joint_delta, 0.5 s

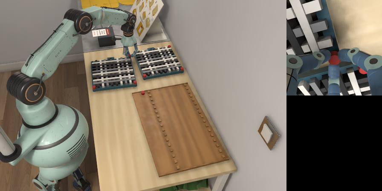R joints 96 62 57 8 62 -7, -87 -666 46, 0 0 -100, -5 -100 0, 13, tips 0 -15 146, 13 7 146, -12 7 146. Torso joints 291. Base. Camera -872 427 1073, 37 -59 -72, -85 -53 0

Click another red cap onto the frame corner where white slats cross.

R500504500500495500487t500511495i486491491m512493493 B500500500
